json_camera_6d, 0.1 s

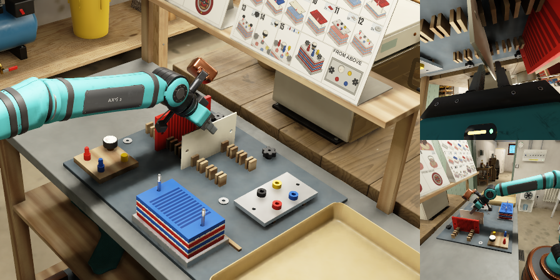R -4 -36 1881, 44 41 80, -66 -45 60, 24. Base. Camera 1146, 5 -82 -56
{"arm": {"position": [-0.004, -0.036, 1.881], "rotation": [-0.605, 0.793, -0.070, -0.662, -0.452, 0.597], "gripper": 0.024}, "base": [0.000, 0.000, 0.000]}

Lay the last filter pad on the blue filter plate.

{"arm": {"position": [-0.005, -0.036, 1.881], "rotation": [-0.605, 0.793, -0.072, -0.662, -0.451, 0.598], "gripper": 0.000}, "base": [0.000, 0.000, 0.000]}
